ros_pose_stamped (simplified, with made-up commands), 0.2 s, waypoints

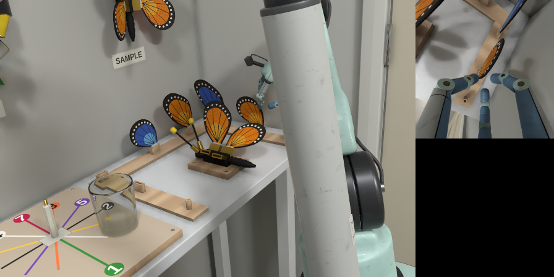R 317 -567 1034, 43 -7 -90, -17 -99 0, 26, tips 0 -21 147, 18 10 146, -18 10 146. Base. Camera -161 582 1445, 48 -79 -38, -87 -48 -9
pose: {position: {x: 0.3169, y: -0.5671, z: 1.0337}, orientation: {x: 0.971, y: -0.082, z: 0.225, w: 0.018}}
gripper: {position: 0.0257}
thumb: {thumb_x: 0.0000, thumb_y: -0.0212, thumb_z: 0.1466}
index: {index_x: 0.0183, index_y: 0.0101, index_z: 0.1463}
middle: {middle_x: -0.0176, middle_y: 0.0105, middle_z: 0.1463}
base: {forward: 0.0000, left: 0.0000, turn_left: 0.000}

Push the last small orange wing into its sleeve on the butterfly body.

pose: {position: {x: 0.3285, y: -0.5674, z: 1.0237}, orientation: {x: 0.970, y: -0.083, z: 0.228, w: 0.014}}
gripper: {position: 0.0208}
thumb: {thumb_x: 0.0000, thumb_y: -0.0162, thumb_z: 0.1466}
index: {index_x: 0.0143, index_y: 0.0081, index_z: 0.1463}
middle: {middle_x: -0.0136, middle_y: 0.0085, middle_z: 0.1463}
base: {forward: -0.0006, left: 0.0001, turn_left: 0.000}
